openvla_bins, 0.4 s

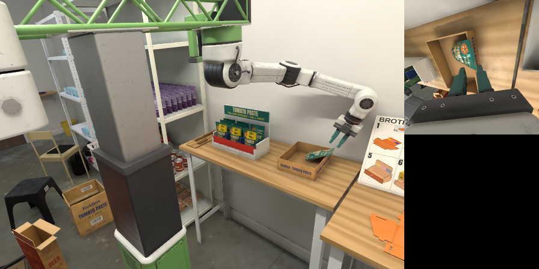R 616 37 1060, -19 77 60, 70 54 -47, 26. Base. Camera 631, -9 -92 -38

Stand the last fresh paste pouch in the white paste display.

133 145 151 128 126 127 69 128 128 128
